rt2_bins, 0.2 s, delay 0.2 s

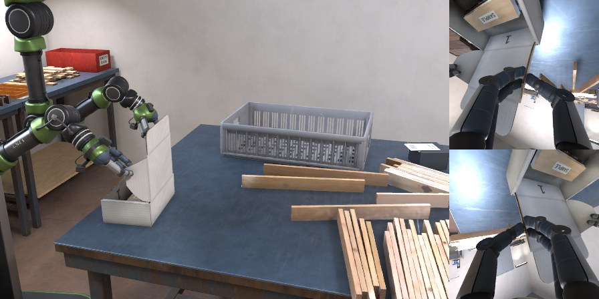R 505 -153 188, 60 41 -68, -41 89 18, 0, tips 0 -6 143, 12 6 145, -12 9 146. L 533 115 188, 51 -53 -68, 58 79 -18, 0, tips 0 9 143, 12 -4 145, -12 -6 145. Base. Camera 909 -1401 717, -9 94 -34, 100 10 -1

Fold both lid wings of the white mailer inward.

0 127 135 127 135 123 116 255 128 128 128 128 128 128 128 128 128 125 121 127 121 125 140 255 128 128 128 128 129 128 128 128 128 128 128 128
